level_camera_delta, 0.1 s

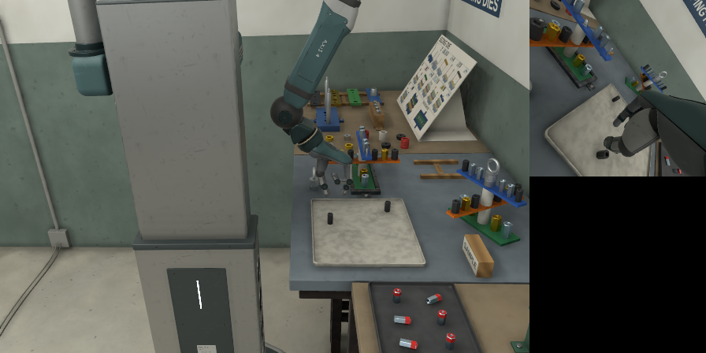R 148 585 1046, 1 99 -13, 100 0 5, 12, tips 15 28 124, 15 66 126, 6 44 74. Base. Camera 662, -2 46 89, 100 4 0

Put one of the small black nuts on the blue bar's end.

R488517469497508500499t500499500i500500500m500499500 B500500500
